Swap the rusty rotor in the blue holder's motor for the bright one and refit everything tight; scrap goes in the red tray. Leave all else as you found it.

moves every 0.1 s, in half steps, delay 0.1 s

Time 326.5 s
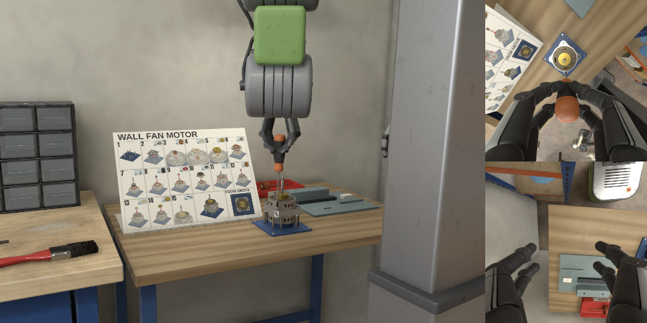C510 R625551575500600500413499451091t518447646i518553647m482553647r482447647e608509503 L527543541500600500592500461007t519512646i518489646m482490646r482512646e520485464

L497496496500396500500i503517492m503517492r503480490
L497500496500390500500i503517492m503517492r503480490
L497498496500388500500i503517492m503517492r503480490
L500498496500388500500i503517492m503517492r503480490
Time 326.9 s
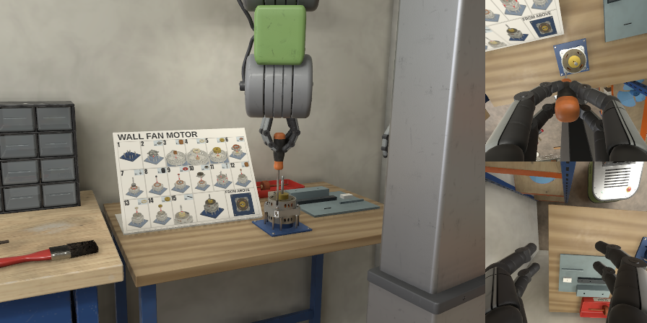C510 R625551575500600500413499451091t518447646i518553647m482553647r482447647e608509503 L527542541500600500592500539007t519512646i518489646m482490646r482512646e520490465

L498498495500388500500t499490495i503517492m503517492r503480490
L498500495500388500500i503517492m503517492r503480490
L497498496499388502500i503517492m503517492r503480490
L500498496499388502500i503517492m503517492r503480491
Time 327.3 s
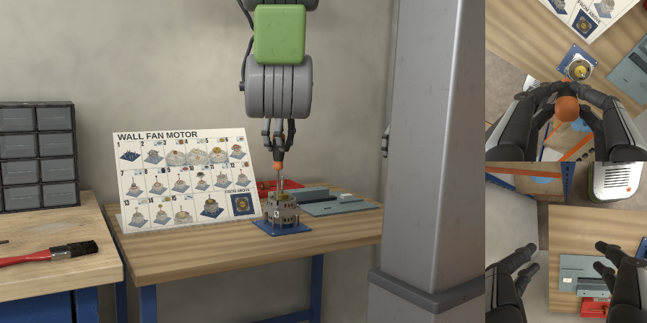C510 R625551575500600500413499451091t518447646i518553647m482553647r482447647e608509503 L527542541500600500533500594007t519512646i518489646m482490646r482512646e520494465

L500498496500390500500i503517492m503517492r503480491
L500500496500390500500i503517492m503517492r503480491
L500498496500388500500i503517492m503517492r503480490
L500498496500388500500i503517492m503517492r503479490
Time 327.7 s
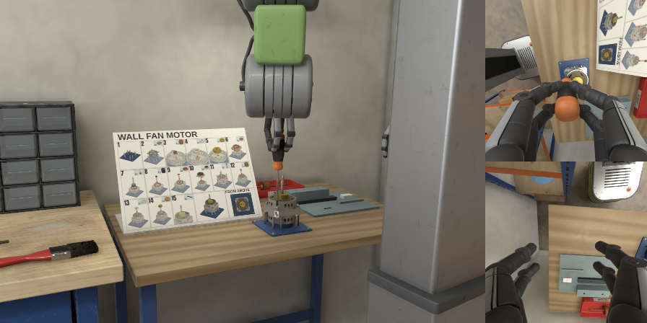C510 R625551575500600500413499451091t518447646i518553647m482553647r482447647e608509503 L527542541500600500453500588007t519512646i518489646m482490646r482512646e520499466

L500498496500388500500i503517492m503517492r503479490
L500498496500388500500i503517492m503517492r503480490e503508504
L502498496500388500500i503517492m503517492r503480490
L502498496500388500500i503517492m503517492r503479490e501496503
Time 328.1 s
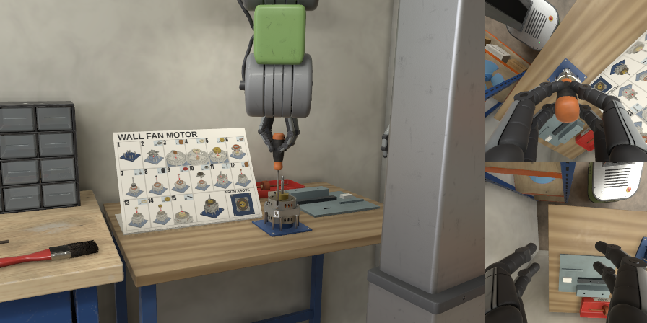C510 R625551575500600500413499451091t518447646i518553647m482553647r482447647e608509503 L527542540500600500403500525007t519512646i518489646m482490646r482512646e520502467

L502498496500388500500i503517492m503517492r503479490e502494501
L502498496500388500500i503517492m503517492r503480490e501496503
L499500497500388500500i503517492m503517492r503480490e500502504
L499498497500390500500i503517492m503517492r503480490e500500504
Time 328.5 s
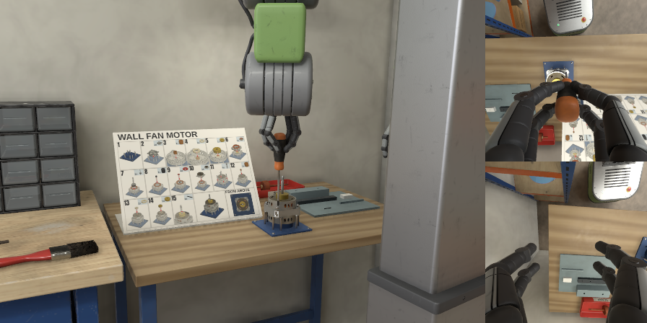C510 R625551575500600500413500451091t518447646i518553647m482553647r482447647e608509503 L528543540500600500416500446007t519512646i518489646m482490646r482512646e521502467

L499498497500398500500i503517492m503517492r503479490
L499502497500412500500i503517492m503517492r503479490e500506504
L499508497500444500500i503517492m503517492r503479490
L499512497500478500500i503517492m503517492r503480490
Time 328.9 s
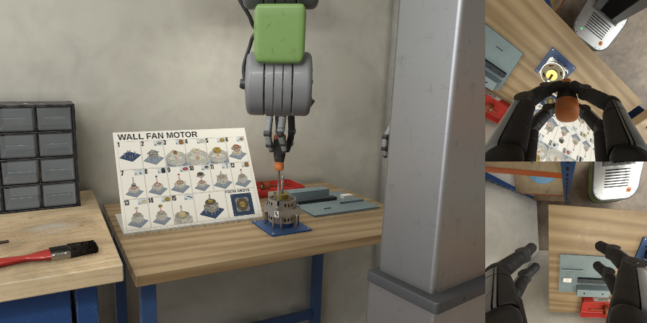C510 R625551575500600500413499451091t518447646i518553647m482553647r482447647e608509503 L528544541500600500463500407007t519512645i518489646m482490646r482512646e521503467

L500510496500516500500i503517492m503517492r503480490
L500510496500550500500i503517492m503517492r503480490
L498508495500550500500i503517492m503517492r503480491
L498508495500526500500i503517492m503517492r503480491
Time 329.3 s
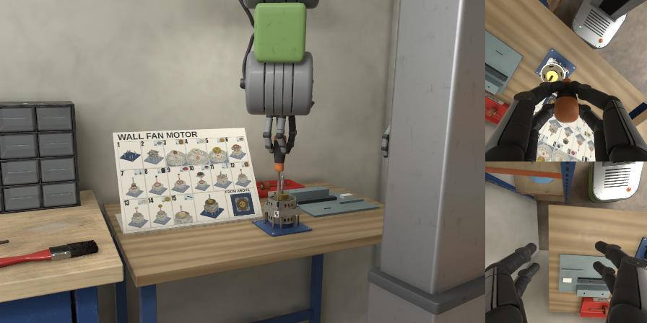C510 R625551575500600500413500451091t518447646i518553647m482553647r482447647e608509503 L528544541500600500444500417007t519512645i518489646m482490646r482512645e521503467

Li503517492m503517492r503480491
Li503517492m503517492r503480491
Li503517492m503517492r503480491
L498500495t498491496i503517492m503517492r503480491
L498488495i503517492m503517492r503480491
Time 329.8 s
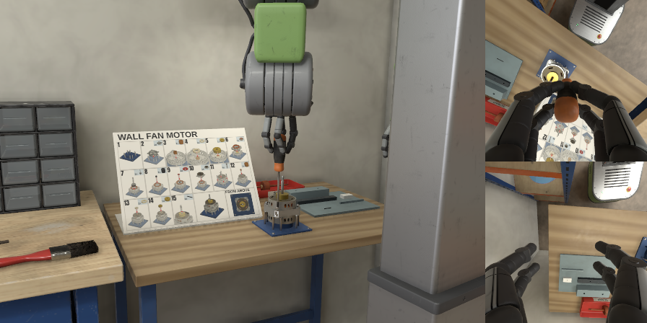C510 R625551575500600500413499451091t518447646i518553647m482553647r482447647e608509503 L528544541500600500441500419007t519512645i518489646m482490646r482512646e521503467

L499484497500494500500i503517492m503517492r503480491
L499488497500484500500t499490496i503517492m503517492r503480490
L500496496500454500500i503517492m503517492r503479490e501496503
L502498496500418500500i503517492m503517492r503479490
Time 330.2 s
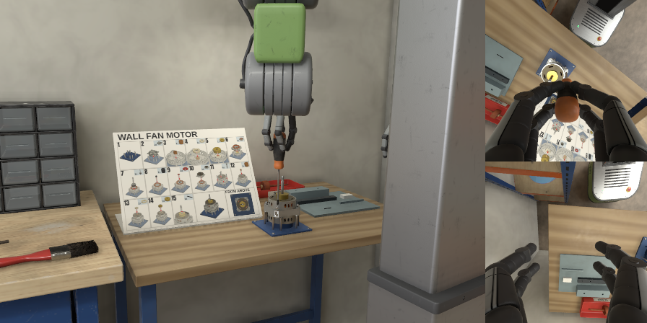C510 R625551575500600500413499451091t518447646i518553647m482553647r482447647e608509503 L528542541500600500456500410007t519513645i518489646m482490646r482512646e521501467

L501498498500428500500i503517492m503517492r503479490e500500504
L499498497500466500500i503517492m503517492r503479490
Li503517492m503517492r503479490
Li503517492m503517492r503479490
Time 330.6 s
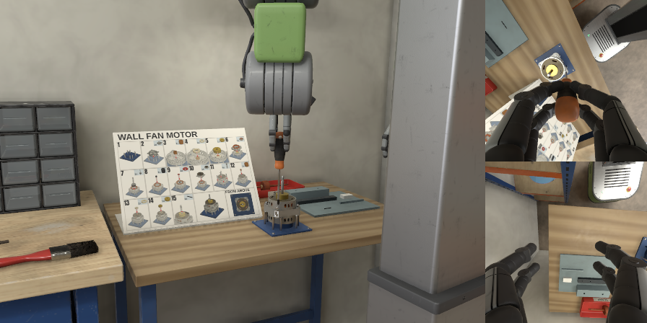C510 R625551575500600500413499451091t518447646i518553647m482553647r482447647e608509503 L528542541500600500487500401007t519513645i518489646m482490646r482512646e521502467

L499498497i503517492m503517492r503479490
L499502497i503517492m503517492r503479490
L502506496i503517492m503517492r503479490
L502508496i503517492m503517492r503479490
L500508496i503517492m503517492r503479490
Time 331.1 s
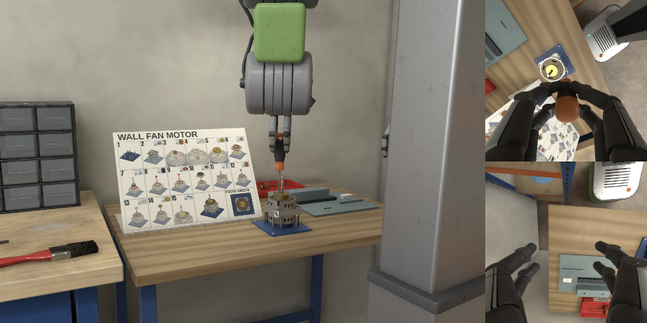C510 R625551575500600500413499451091t518447646i518553647m482553647r482447647e608509503 L528543541500600500487499401007t519513645i518489646m482490646r482512646e521502467

L499508497i503517492m503517492r503479490
L497510496i503517492m503517492r503479490
L498510495500512500500i503517492m503517492r503480490
L496510494500530500500i503517492m503517492r503480490
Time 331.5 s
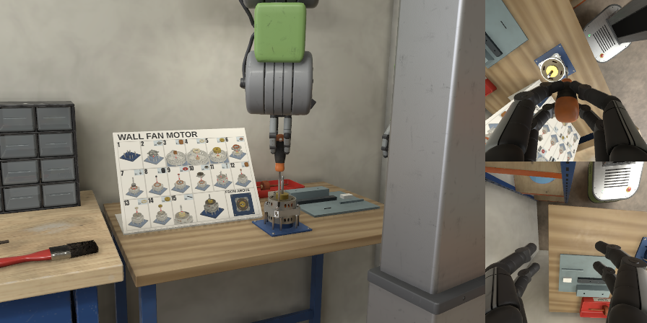C510 R625551575500600500413500451091t518447646i518553647m482553647r482447647e607509503 L528544541500600500484500401007t519512645i518489645m482490645r482512645e521503467

L498510495500542500500i503517492m503517492r503480491
L498510495500546500500i503517492m503517492r503480491
L498510495498546499500i503517492m503517492r503480491
L498510495498546499500i503517492m503517492r503480491
